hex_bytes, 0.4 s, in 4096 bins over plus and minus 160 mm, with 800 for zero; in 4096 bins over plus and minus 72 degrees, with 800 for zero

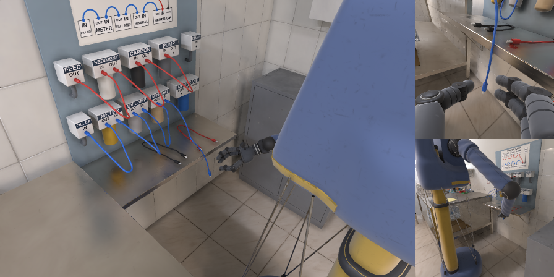R 115 934 1113, -89 46 -7, -13 -10 99, 40, tips 0 -32 177, 15 31 178, -15 31 178. Base. Camera 1644, 3 57 82, 100 -4 0

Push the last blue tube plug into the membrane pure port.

6AE81C9737E38068A2BBE800800800800800800800800800800800800
